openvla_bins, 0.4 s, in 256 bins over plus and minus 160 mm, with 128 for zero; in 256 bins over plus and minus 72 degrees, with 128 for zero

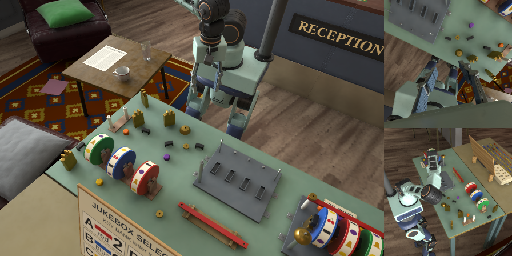R 49 -148 919, -4 65 76, -98 11 -14, 66. Base. Camera 855, 5 -65 -76

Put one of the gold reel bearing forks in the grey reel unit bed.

61 138 165 128 118 116 122 128 128 128
